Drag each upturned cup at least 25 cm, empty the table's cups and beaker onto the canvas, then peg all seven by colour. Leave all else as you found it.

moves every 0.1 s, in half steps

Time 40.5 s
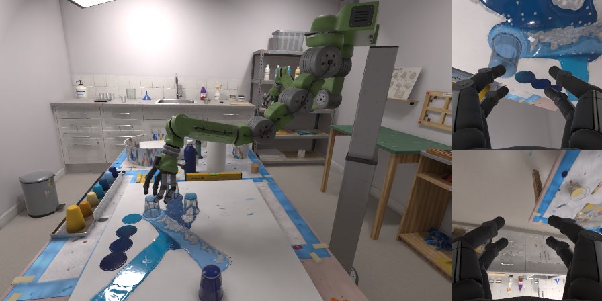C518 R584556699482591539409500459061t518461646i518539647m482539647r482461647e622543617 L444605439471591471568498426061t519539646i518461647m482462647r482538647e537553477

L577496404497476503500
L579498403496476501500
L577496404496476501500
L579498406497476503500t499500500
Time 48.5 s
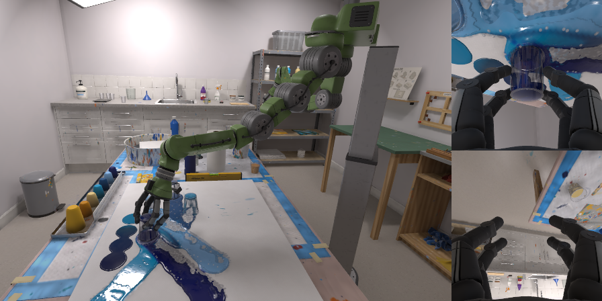C518 R584556699483590539410502457068t518457647i518542647m482542647r482458647e621543617 L440616417469587462574498433043t519530646i518471646m482479646r482522646e530545468

R483498483509472478500 Lt500502500i500499500m500499500r500501500
R475498477512464469500 L503494500t500502500i500498500m500498500r500502500
R471498472514458462500 L503478500t500502500i500498500m500497500r500502500
R469496474517454459500 L503460503500502500500t500506500i500493500m500490500r500510500
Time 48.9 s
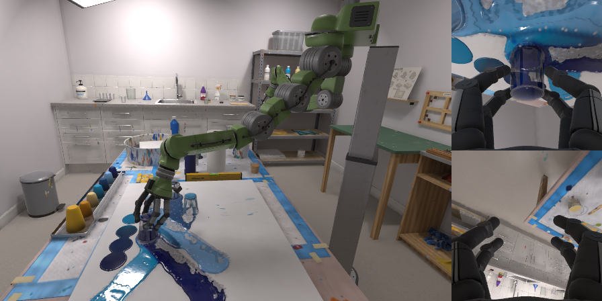C518 R579556695492590543425523438077t518453646i518547647m482547647r482453647e618542613 L441615417469587463574498433048t519533646i518468646m482477646r482524646e531546469

R471498472517452459500 L504440513499510499500t500508500i500492500m500485500r500514500
R471498472515454461500 L511434531497522494500t500506500i500494500m500487500
R470500471515454461500 L517440558495540491500t500502500
R471500472515452461500 L522454581492554488500r500503500
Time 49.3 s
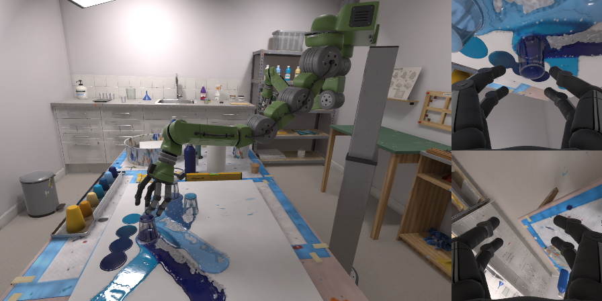C518 R573556689502585552460548422077t518453646i518547647m482547647r482453647e615542606 L442603423466588466563494422062t519540646i518462646m482463646r482537646e536550472

R471498472515452461500 L523462591490562487500
R471500472515454461500 L523464591492564486500
R470498471517454459500 L525464593492566486500r500501500
R471498472516454462500 L523464591490566484500
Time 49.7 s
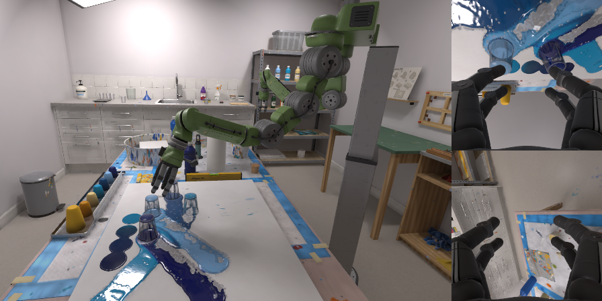C518 R566555684506578563503563422077t518453646i518547647m482547647r482453647e614543600 L446596442461589476522484404062t519539646i518461646m482462646r482538646e543555478

R471500472515454461500 L523464591490564484500e514508526
R471500472515454461500 L522464592492564486500e509504521
R471498472515454461500 L523464594492566486500e504502521
R474498473516454462500 L522464592492566486500
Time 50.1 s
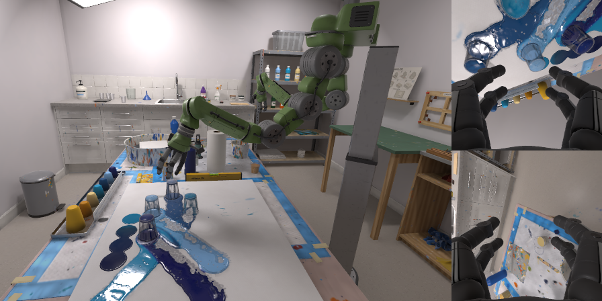C518 R559554678504569573546564438077t518453646i518547647m482547647r482453647e615545594 L451588461462592488476477406062t519539646i518461646m482462646r482539646e546557483

R474500473515452461500 L522464592490564484500
R472498471515452461500 L523462594490564484500
R471498472516454462500 L523464594492564486500
R472500474516454462500 L522464592492566486500
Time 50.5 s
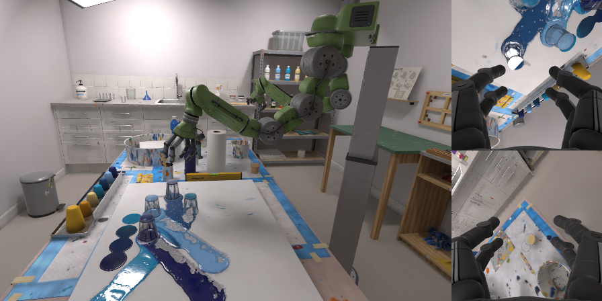C518 R553554672496560580579551466077t518453646i518547647m482547647r482453647e618547588 L455581480468595497435476428062t519539646i518461646m482462646r482539646e545554488

R475500474515454461500 L523464591492566486500
R474498473515454461500 L522462592490564484500
R474498473515452461500 L522464592490564484500
R474498475516454462500 L522464592492564486500
